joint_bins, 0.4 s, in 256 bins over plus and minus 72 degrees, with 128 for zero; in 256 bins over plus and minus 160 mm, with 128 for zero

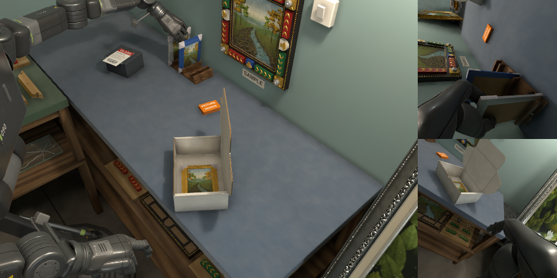R joints 20 109 -42 130 80 -18 13, 351 -356 152, 10 4 -99, 90 42 11, 96, tips 15 -12 123, 24 106 124, 6 106 125, -10 40 66, -22 39 59. L joints 75 63 -77 32 125 -56 -117, 556 661 121, 43 39 -81, -53 84 13, 5, tips 16 -32 124, 24 -52 126, 6 -53 125, -10 -40 65, -21 -39 59. Torso joints 305. Base. Camera 494 -769 928, 9 71 -70, 99 -13 0

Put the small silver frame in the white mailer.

128 128 128 128 128 128 128 255 128 128 128 128 128 128 128 128 128 128 128 128 128 128 128 133 150 125 170 116 134 154 0 129 121 125 126 132 127 128 132 127 128 129 125 129 127 125 128 128 128 128
